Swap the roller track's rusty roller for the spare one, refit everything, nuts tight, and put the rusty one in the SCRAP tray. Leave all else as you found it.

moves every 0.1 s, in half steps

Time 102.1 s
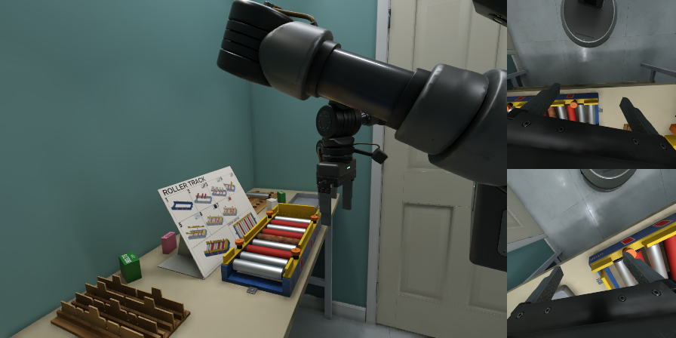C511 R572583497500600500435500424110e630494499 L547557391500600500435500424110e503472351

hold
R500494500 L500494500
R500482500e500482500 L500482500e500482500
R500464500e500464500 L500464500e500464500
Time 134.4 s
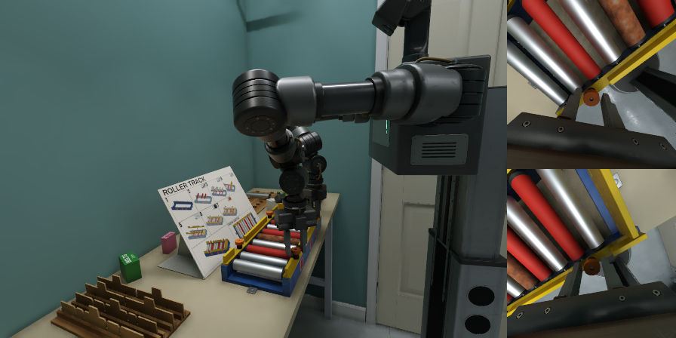C511 R555596484500600500577501564036e538498534 L527596421500600500599500511036e503492376

R500500500499620498500 L500502500500618500500
R500500500500620500500e499502503 L500500500500620500500e498490508
R500500500502620499500 L500500500500620500500
R500498500502620499500 L500498500500622500500
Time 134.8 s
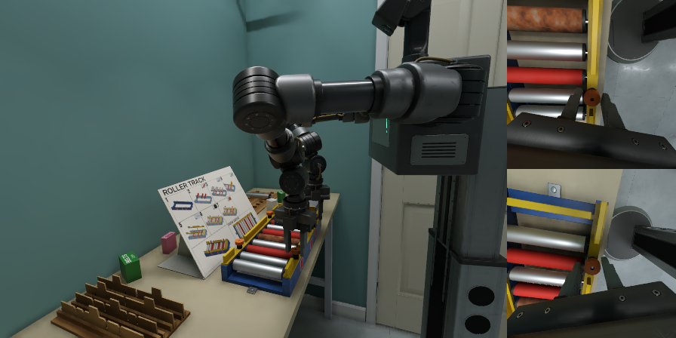C511 R555596484500600500599500486036e538499535 L527596421500600500575500434036e503490377

R500500500500620500500 L500500500500618500500e500490504
R500500500500602500486 L500500500500602500486
R500500500500560500500 L501500502500560500500
R502502499500522500500 L502502499500522500500
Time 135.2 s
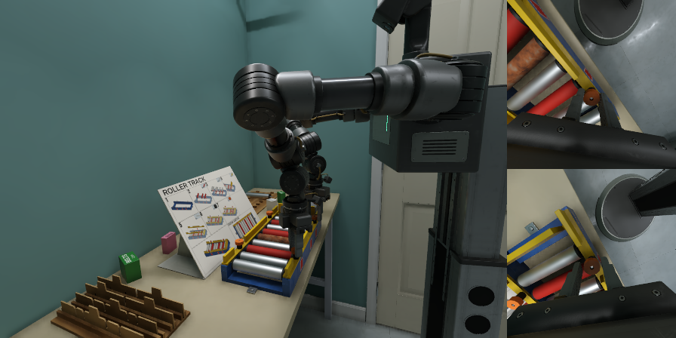C511 R555596484500600500576500435028e539500536 L527596421500600500527500404027e503489378

R500500500
hold
hold
R498500501500480500500 L501500502500480500500
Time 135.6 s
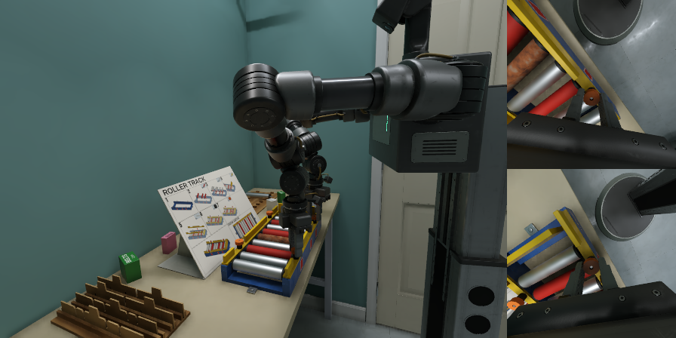C511 R555596483500600500576500435027e539500536 L527596421500600500528500404027e503489378

R498500501500434500500 L501500502500434500500
R498500501500394500500e496490498 L501500502502394499500e502508495
R498500501500374500500 L501500502502372499500
R498500501500370500500 L501500502502370499500
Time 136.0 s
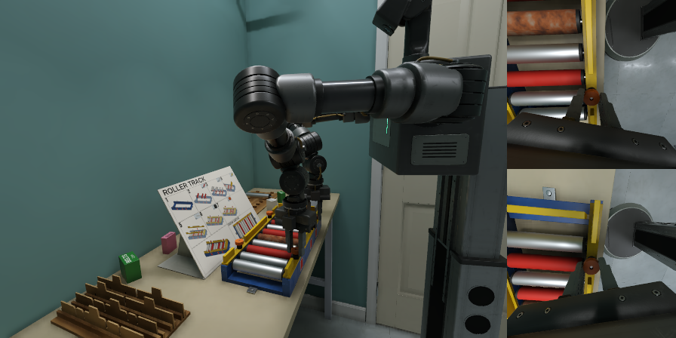C511 R555596483500600500600500500027e538499535 L527596421500600500584500446027e503490377

R498500501500370500500e497492499 L499500503500372500500e499510494
R498500501500370500500 L499500503500372500500
R498500501500370500500 L499500503500370500500e497506495
R497500502500370500500 L499500503500370500500
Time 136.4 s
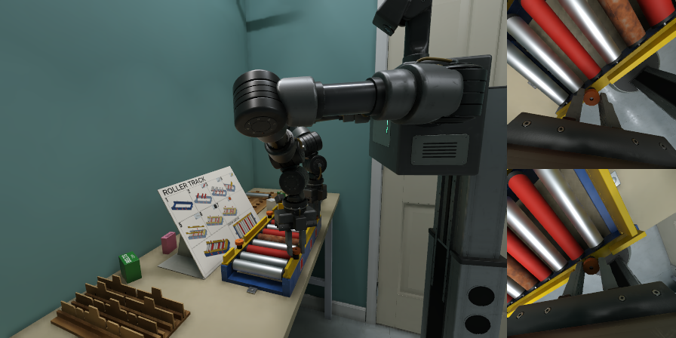C511 R555596483500600500563500578027e538498534 L527596421500600500595500532027e503492376

R497498502498368501500e500486496 L499500503500370500500
R497498502498368501500 L499500503501370502500
R497500502498368501500 L499500503501370502500e500508496
R496500500498368501500 L499500503500370500500
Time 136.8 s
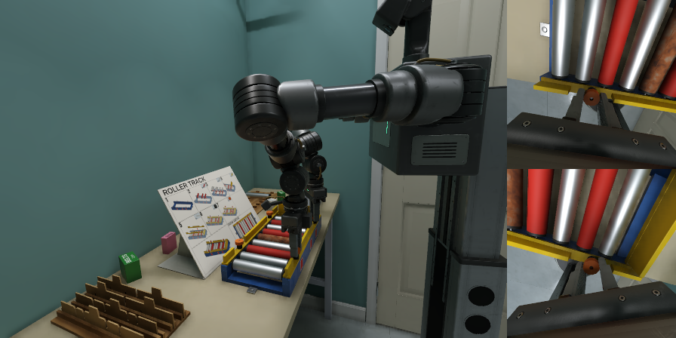C511 R555596484500600500478500598027e538496534 L527596421500600500534500594027e503494375

R497500499498370501500 L499500503500372500500
R497500499498370501500e498490497 L498500501500370500500e500504496
R497500499498370501500 L498500501500372500500
R497500499498370501500 L498500501500370500500
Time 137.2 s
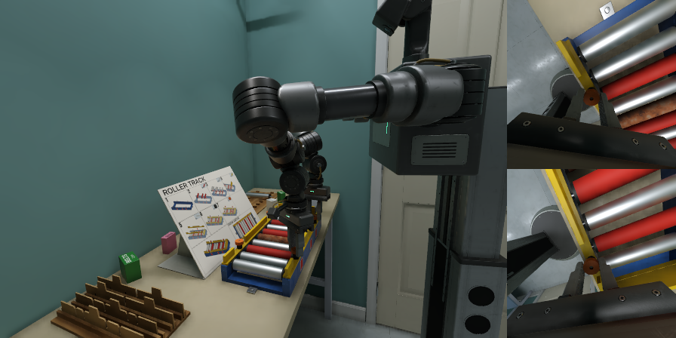C511 R555596484500600500410500543027e537495533 L527596421500600500448500585027e503496374

R497500499498370501500 L498500501500370500500
R497500499498370501500e499490494 L498500501500372500500e502508495
R497500499500370500500 L498500501500372500500
R499500498500368500500 L498500501500370500500
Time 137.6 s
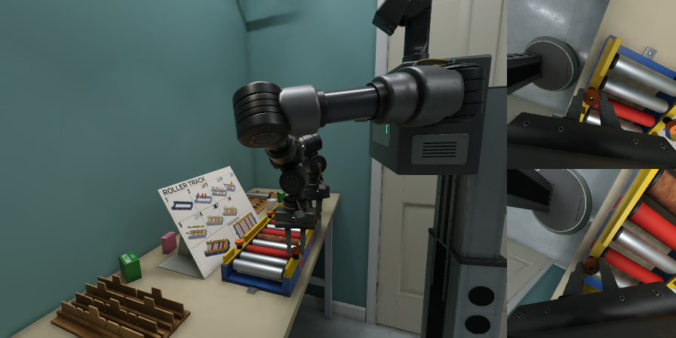C511 R555596484500600500410500457027e537493532 L527596421500600500401500513027e504498373

R499500498498368501500 L498500501500368500500e501506497
R499500498498370501500 L500500500500370500500
R499498498500370500500 L500500500500370500500
R500500500500388500500e496490493 L500500500500388500500
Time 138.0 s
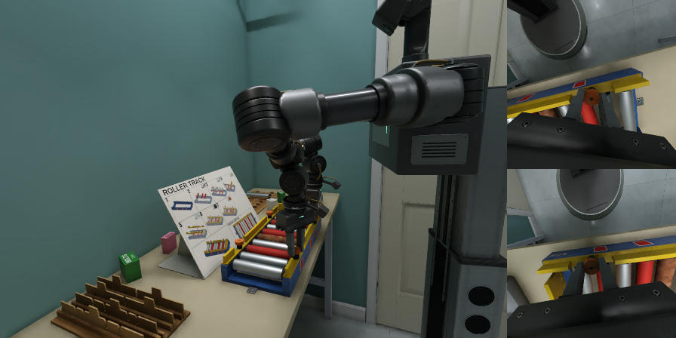C511 R555596484500600500477500403027e537492531 L527596421500600500427500431027e504500371

R500500500498434501500 L500500500500434500500
hold
hold
R500500500500500500500 L500500500500500500500
hold
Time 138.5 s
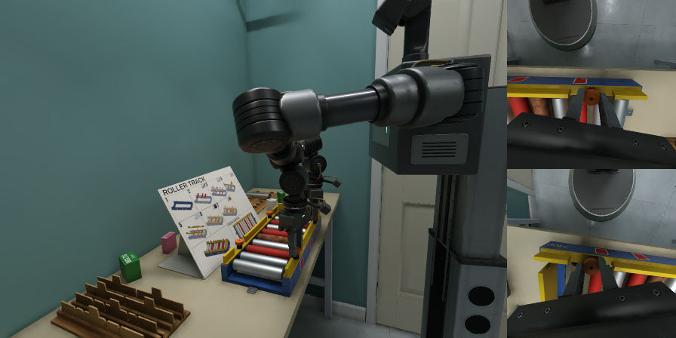C511 R555596484500600500495500400027e537491530 L527596421500600500441500419027e504500371

R500500500500500500510 L500500500500500500510
L500500500500500500509
hold
hold
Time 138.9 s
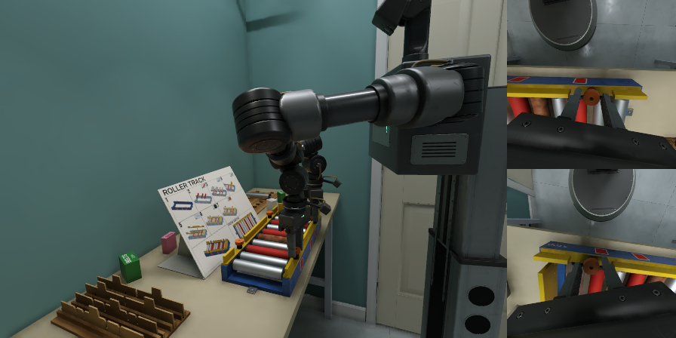C511 R555596484500600500495500400037e537491530 L527596421500600500441500419036e504500371

R500498500500504500500 L501500502500504500500
R500498500500540500500 L501500502500540500500
R500500500500588500500 L500500500500588500500e498488504
R500500500500620500500 L500500500500620500500
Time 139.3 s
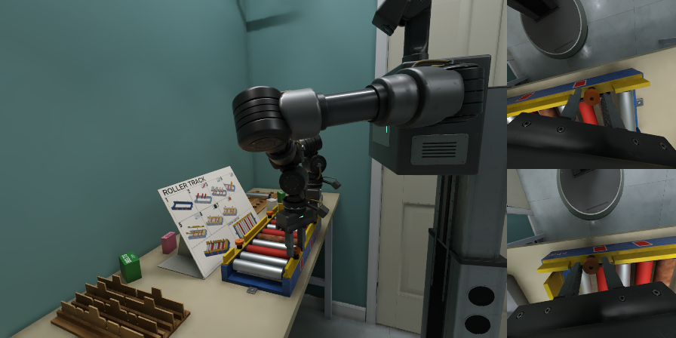C511 R555596484500600500458500409037e537492531 L527596421500600500415500447036e504500372

R500500500500628500500 L500498500500628500500
R501500502500630500500e501506506 L500498500500630500500
R502500499500630500500 L500500500500630500500
R502500499500628500500 L500500500501628502500e500490509
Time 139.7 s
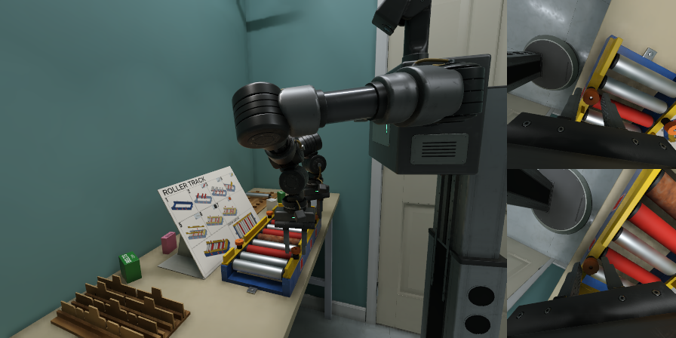C511 R555596484500600500403500476037e537493532 L527596421500600500406500533036e504498372

R500500500500628500500 L502500499500628500500
R501500502500628500500e500502504 L500500500500628500500
R500500500500628500500 L500500500500628500500
R500500500500630500500 L500500500500630500500e498490505
